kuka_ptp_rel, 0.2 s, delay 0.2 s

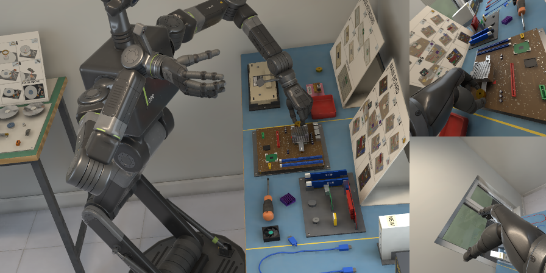R joints 94 62 -43 129 -140 90 -33, 456 -267 652, 87 49 1, 49 -87 -5, 96, tips 15 -12 123, 21 106 124, 4 106 125, -13 107 122, -28 104 102. L joints 65 77 -97 107 73 -24 1, 404 331 48, 0 -1 -100, -83 56 -1, 13, tips 17 -27 124, 15 -66 126, 6 -45 63, -9 -42 56, -22 -42 51. Torso joints 353. Base. Camera 1125 -1438 1435, -43 68 -59, 89 43 -16

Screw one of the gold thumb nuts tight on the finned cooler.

L: PTP_REL {A1 -4.83, A2 -0.20, A3 4.45, A4 3.62, A5 -18.61, A6 -5.92, A7 25.50}
L: GRIP(16.7)
